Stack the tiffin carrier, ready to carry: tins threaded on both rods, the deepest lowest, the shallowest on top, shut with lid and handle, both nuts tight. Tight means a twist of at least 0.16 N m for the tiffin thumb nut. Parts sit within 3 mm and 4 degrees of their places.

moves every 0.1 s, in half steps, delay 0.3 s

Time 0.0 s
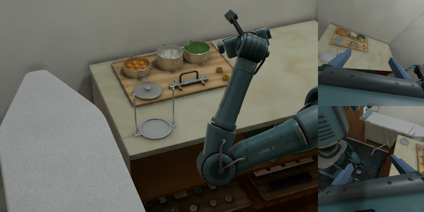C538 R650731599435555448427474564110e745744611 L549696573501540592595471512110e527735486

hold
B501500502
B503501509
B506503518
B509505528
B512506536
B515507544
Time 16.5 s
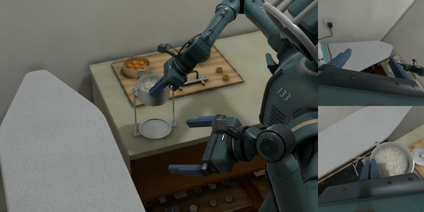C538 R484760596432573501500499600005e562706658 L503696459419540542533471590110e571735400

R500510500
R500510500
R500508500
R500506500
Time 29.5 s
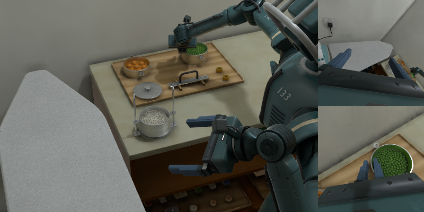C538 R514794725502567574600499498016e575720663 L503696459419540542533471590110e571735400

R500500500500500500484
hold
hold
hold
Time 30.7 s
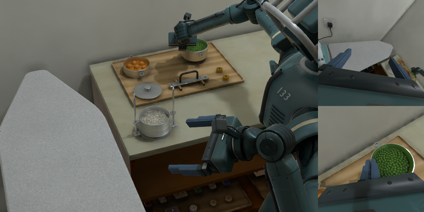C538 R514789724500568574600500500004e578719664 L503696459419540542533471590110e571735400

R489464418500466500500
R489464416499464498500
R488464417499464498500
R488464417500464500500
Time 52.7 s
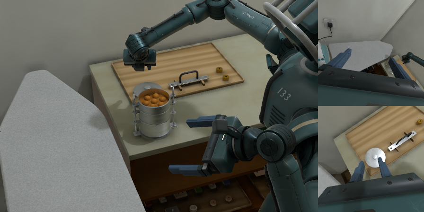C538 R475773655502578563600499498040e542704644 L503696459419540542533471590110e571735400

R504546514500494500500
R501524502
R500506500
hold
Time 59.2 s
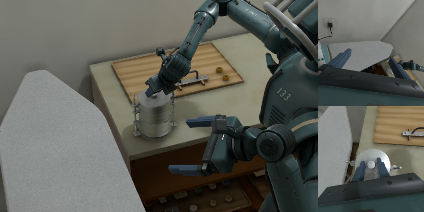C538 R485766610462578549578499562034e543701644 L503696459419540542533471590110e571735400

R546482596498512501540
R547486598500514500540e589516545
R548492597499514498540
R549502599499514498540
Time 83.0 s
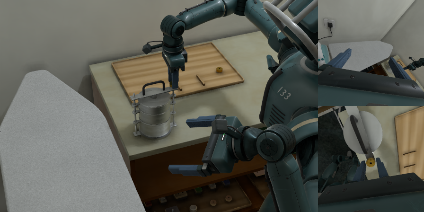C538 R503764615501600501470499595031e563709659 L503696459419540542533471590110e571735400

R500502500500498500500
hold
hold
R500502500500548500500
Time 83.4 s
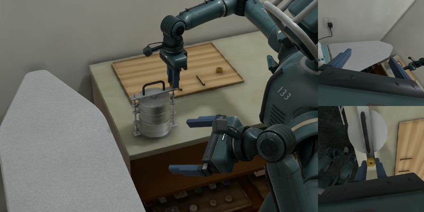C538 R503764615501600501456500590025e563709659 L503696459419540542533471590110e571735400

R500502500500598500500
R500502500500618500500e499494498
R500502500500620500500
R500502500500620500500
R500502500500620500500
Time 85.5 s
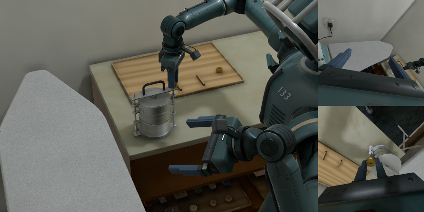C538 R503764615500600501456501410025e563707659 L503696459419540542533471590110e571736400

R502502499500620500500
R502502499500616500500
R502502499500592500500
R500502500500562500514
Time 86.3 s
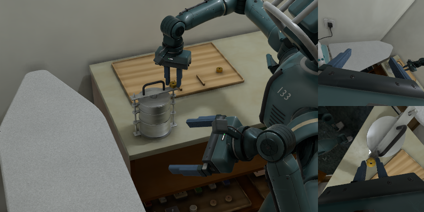C538 R503764615501600501407501536032e563707659 L503696459419540542533471590110e571735400

R499500498500452500500e500496500
R500500500500410500500
R500500500500390500500
R500500500500388500500e504500502
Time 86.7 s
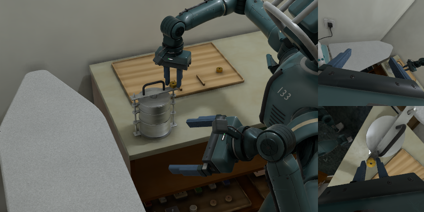C538 R503764615501600501405500532030e563707659 L503696459419540542533471590110e571735400

R500500500500386500500
R500498500500386500500
R500500500500386500500e500502500
R500500500500388500500
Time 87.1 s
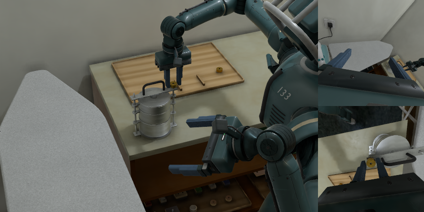C538 R503764615500600501412501453030e563707659 L503696459419540542533471590110e571735400

R500500500500388500500
R500500500500386500500e500500500
R500500500500386500500
R500500500500386500500
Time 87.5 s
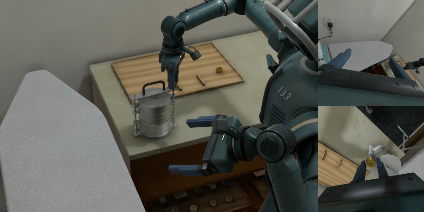C538 R503764614500600501478501402030e564708659 L503696459419540542533471590110e571735400

R501502502502386499500e500498500
R501500502502388499500
R499498498500386500500
R500500500500386500500
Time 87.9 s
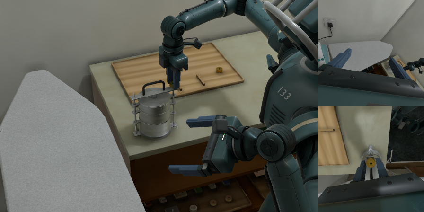C538 R503764615501600501559500419030e564708659 L503696459419540542533471590110e571735400

R500500500500386500500e500500500
R500500500500386500500
R500500500500386500500
R500500500500386500500e500500500
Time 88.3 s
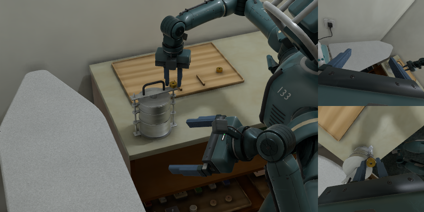C538 R503764615501600501600499491030e563709659 L503696459419540542533471590110e571735400

R500500500500386500500
R500500500500386500500
R500502500500386500500e503498501
R500500500500392500500
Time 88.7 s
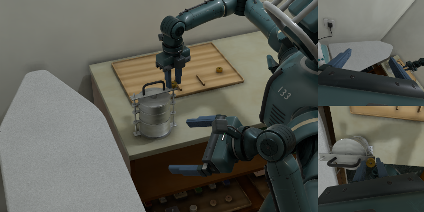C538 R503764615501600501572499569030e563709659 L503696459419540542533471590110e571735400

R500498500500412500500
R500500500500440500470
R500502500500468500500
R500500500
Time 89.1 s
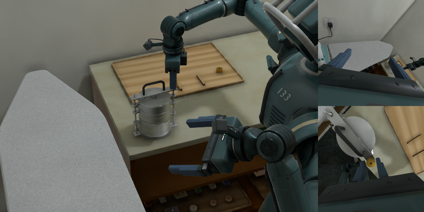C538 R503764615501600501499499600030e563709659 L503696459419540542533472590110e571735400

hold
hold
hold
hold
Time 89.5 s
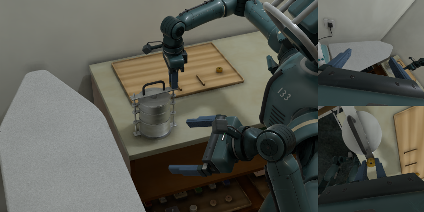C538 R503764615501600501478499598023e563709659 L503696459419540542533472590110e571735400

R500500500500548500500
R500500500498594501500
R500500500500610500500e504496502
R500500500500614500500
R500500500500614500500
R500500500500614500500e499492498
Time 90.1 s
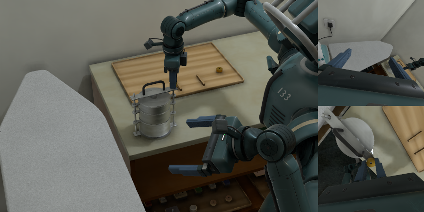C538 R503764615501600501523499597023e563710659 L503696459419540542533471590110e571735400

R500500500500614500500
R500500500500612500500
R501500502500614500500
R501500502500614500500
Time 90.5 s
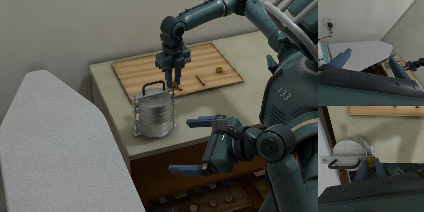C538 R503764614501600501589499546023e563708659 L503696459419540542533471590110e571735400

R501500502500614500500e499494498
R501500502500612500500
R501500502500612500500
R501500502500614500500
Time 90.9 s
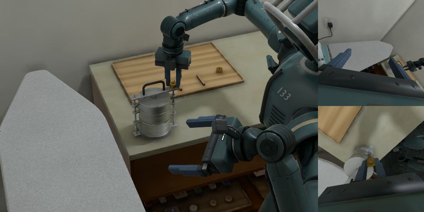C538 R503764614501600501593500463023e563709659 L503696459419540542533471590110e571735400

R501500502500614500500e500498500
R503500501500614500500
R502500499500614500500
R502500499500614500500e499494498
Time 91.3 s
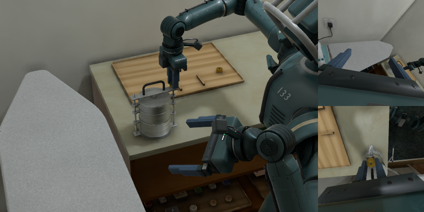C538 R502764615500600501534501406023e563708659 L503696459419540542533471590110e571735400

R502500499500614500500
R502500499500614500500
R502500499500614500500
R500500500500614500500e500496500
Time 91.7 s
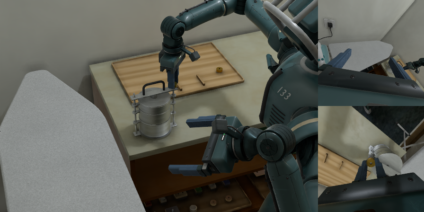C538 R503764615500600501451501413023e563708659 L503696459419540542533472590110e571736400

R500500500500614500500
R500500500500608500500
R500500500500586500500
R500500500500560500514e503494501
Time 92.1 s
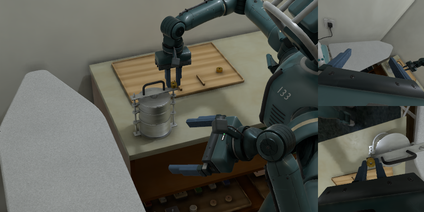C538 R503765615501600501402501480023e563707659 L503696459419540542533471590110e571735400

R500500500500532500507
R500500500500510500500
hold
R500500500500492500500
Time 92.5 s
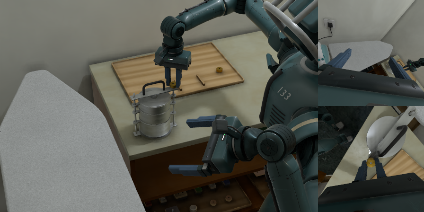C538 R503765615501600501407500536028e563707659 L503696459419540542533471590110e571736400

R500500500500452500500
R500500500500410500500
R500500500500390500500
R500500500500388500500e500500500
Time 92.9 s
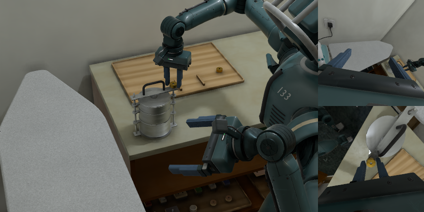C538 R503765615501600501405501531030e563707659 L503696459419540542533471590110e571735400

R500500500500386500500
R500500500500386500500
R500500500500386500500e500500500
R500500500500386500500
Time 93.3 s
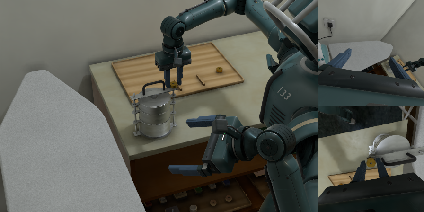C538 R503764615501600501412501453030e563707659 L503696459419540542533471590110e571735400

R500500500500386500500
R500502500500388500500e499496498
R500500500500386500500
R500498500500386500500
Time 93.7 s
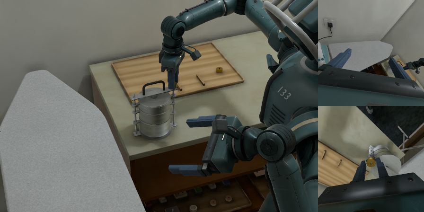C538 R503764615500600501478501402030e564708659 L503696459419540542533471590110e571735400

R500500500500388500500
R500500500500386500500
R500500500502386499500e497500499
R500500500500386500500
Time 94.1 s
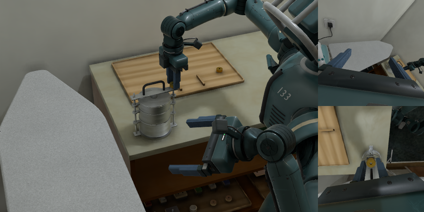C538 R503764615500600501559500419030e564708659 L503696459419540542533471590110e571735400

R500500500500386500500
R501502502500386500500e499496498
R500500500500386500500
R500498500501386502500
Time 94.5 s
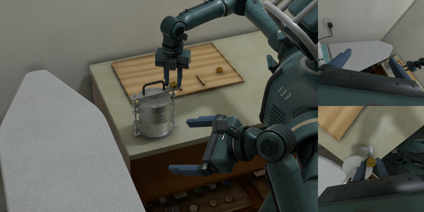C538 R503764614501600501600499491030e563709659 L503696459419540542533471590110e571735400

R500500500500386500500
R500500500500386500500
R500500500500386500500e500498500
R500500500500392500500
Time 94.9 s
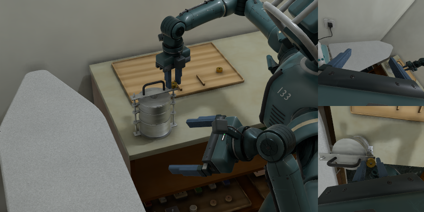C538 R503764615501600501572499569030e563709659 L503696459419540542533471590110e571735400

R500500500500412500500
R500502500500438500470
R500500500500468500500
R500500500500490500500
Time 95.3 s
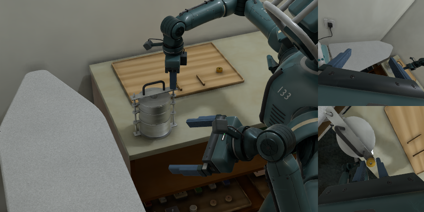C538 R503764615501600501499499600030e563709659 L503696459419540542533471590110e571735400

hold
hold
hold
hold
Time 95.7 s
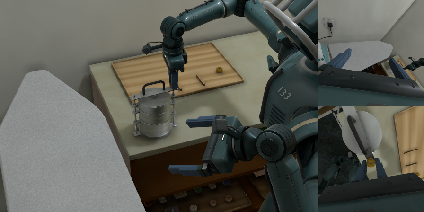C538 R503765615501600501478499598025e563710659 L503696459419540542533471590110e571736400

R500500500500548500500
R500500500500594500500e503492501
R500500500500612500500
R500500500500614500500
R500500500500614500500
R500500500500612500500
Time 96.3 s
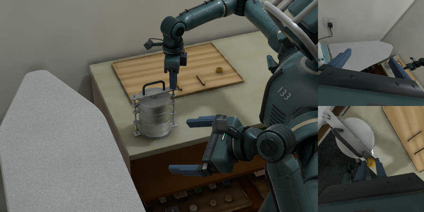C538 R503765615501600501522499597025e563709659 L503696459419540542533472590110e571735400

R500500500500616500500e499492498
R500500500500614500500
R500500500500614500500
R500500500500614500500
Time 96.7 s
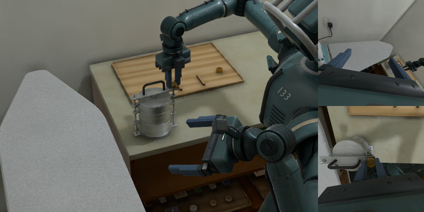C538 R503765615501600501588499547025e563709659 L503696459419540542533471590110e571735400

R500500500500614500500
R500500500500614500500e499492498
R500500500500612500500
R500500500500616500500
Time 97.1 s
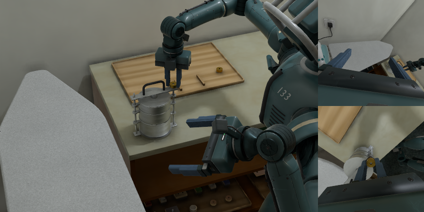C538 R503765615501600501593500464025e563709659 L503696459419540542533471590110e571735400

R500500500500614500500
R500500500500612500500
R500500500500614500500e499492498
R500500500500616500500
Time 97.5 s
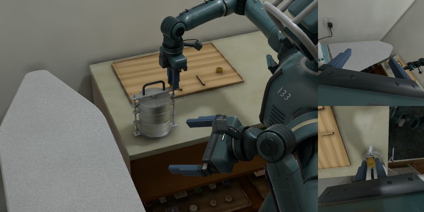C538 R503765615501600501534501406025e564708659 L503696459419540542533471590110e571735400

R500500500500614500500
R500500500500614500500
R500500500500614500500
R500500500500614500500e500496500
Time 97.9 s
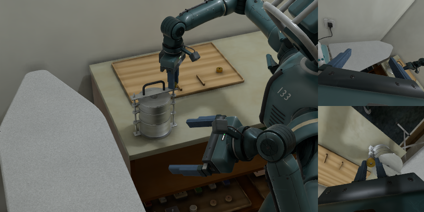C538 R503765615500600501451501413025e564707659 L503696459419540542533471590110e571735400

R500500500500614500500
R500500500500608500500
R500500500500588500500e499494498
R500500500500560500514
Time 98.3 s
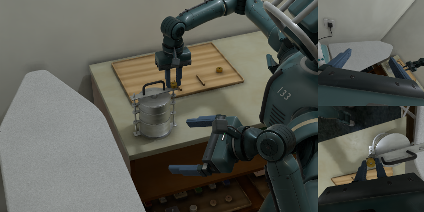C538 R503765615501600501402501480025e564707659 L503696459419540542533471590110e571735400

R500500500500532500505
hold
hold
R500500500500492500500
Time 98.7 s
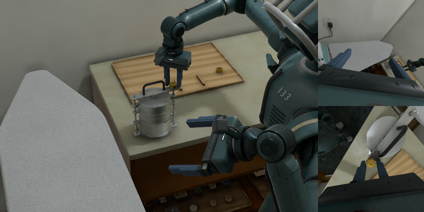C538 R503765615501600501407500536034e564707659 L503696459419540542533471590110e571735400

R500500500500452500500
R500500500500410500500
R500500500500390500500
R500502500500386500500e500498500
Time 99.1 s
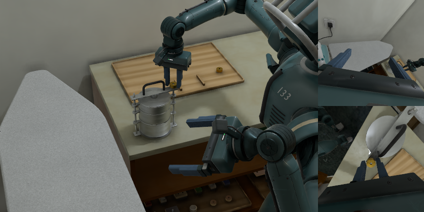C538 R503765615501600501405500532030e563707659 L503696459419540542533471590110e571735400

R500500500500386500500
R500498500500386500500
R500500500500386500500
R500500500500388500500e499496498
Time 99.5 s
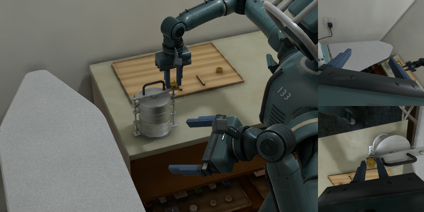C538 R503765615500600501412501453030e564707659 L503696459419540542533471590110e571735400

R500502500500386500500
R500500500500386500500
R500500500502386499500
R500500500500386500500
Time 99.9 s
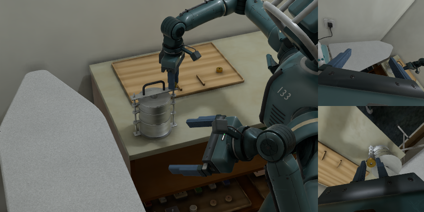C538 R503765615500600501477501403030e564708659 L503696459419540542533472590110e571736400

R500500500500388500500e500498500
R500500500500386500500
R500500500500386500500
R500500500500386500500
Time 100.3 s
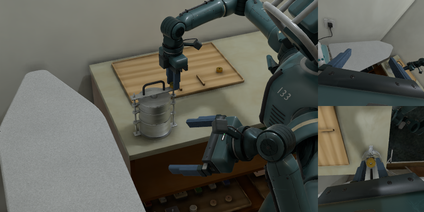C538 R503765615501600501559500419030e563709659 L503696459419540542533471590110e571735400

R500500500500384500500e500500500
R500500500500386500500
R500500500500386500500
R500500500501388502500e499496498
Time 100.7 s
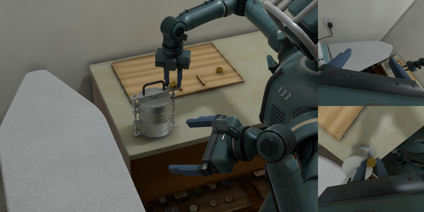C538 R503765615501600501600499492030e563709659 L503696459419540542533471590110e571736400

R500500500501388502500
R500498500500386500500
R500500500500386500500
R500500500500390500500e500498500
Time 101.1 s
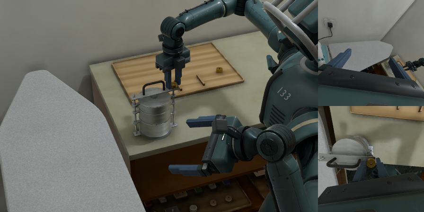C538 R503765615500600501572499569030e563709659 L503696459419540542533472590110e571735400

R501500502500412500500
R500500500500438500470
R500502500500470500500
R500500500500490500500
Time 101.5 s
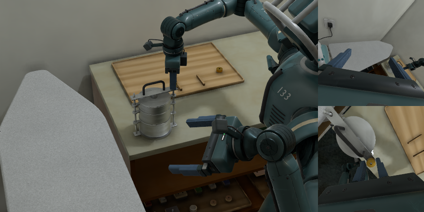C538 R503765615501600501498499600030e563709659 L503696459419540542533471590110e571735400

hold
hold
hold
hold
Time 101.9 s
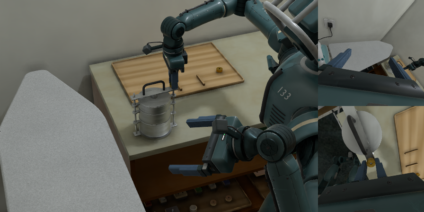C538 R503765615501600501478499597025e563709659 L503696459419540542533471590110e571736400

R500500500500548500500
R500500500500596500500
R500500500500614500500e499494498
R500500500500612500500
R500500500500612500500
R500500500500614500500
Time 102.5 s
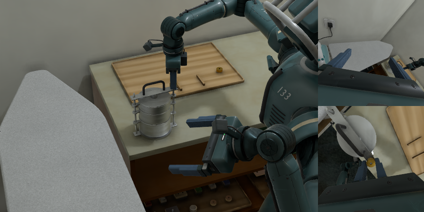C538 R503765615501600501513499599025e563710659 L503696459419540542533471590110e571736400

R500500500500614500500e500496500
R500500500500612500500
R500500500500614500500
R500500500500616500500
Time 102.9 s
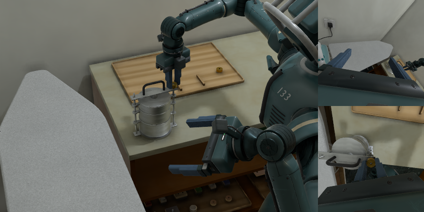C538 R503765614501600501583499555025e563709659 L503696459419540542533472590110e571735400

R500500500500614500500e499492498
R500500500500612500500
R500500500500612500500
R500500500500616500500
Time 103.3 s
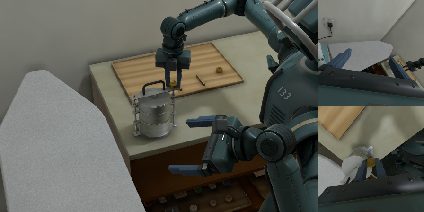C538 R503765614501600501596500474025e563709659 L503696459419540542533471590110e571736400

R500500500500614500500
R500500500500614500500e499492498
R500502500500614500500
R500502500500614500500
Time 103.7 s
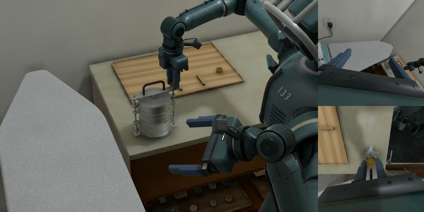C538 R503765615501600501544501410025e563708659 L503696459419540542533471590110e571735400

R500502500500614500500
R500502500500614500500
R500502500500612500500e499492498
R500502500500612500500
